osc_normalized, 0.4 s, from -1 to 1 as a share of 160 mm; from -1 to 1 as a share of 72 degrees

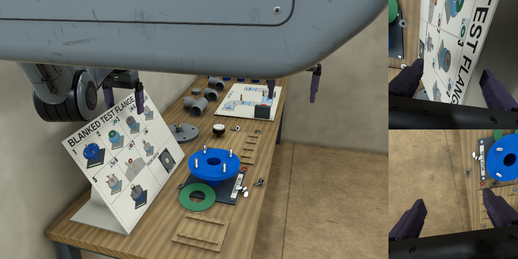R 560 -106 330, 0 0 -100, 0 100 0, 94. L 538 386 250, 0 0 -100, 0 100 0, 94. Base. Camera -262 -119 636, 84 29 -45, 32 -95 -3

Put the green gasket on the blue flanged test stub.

[0.000, 0.000, 0.000, 0.000, 0.000, 0.000, -1.00, 0.000, 0.000, 0.000, 0.000, 0.000, 0.000, -1.00, 0.000, -0.025, 0.000]
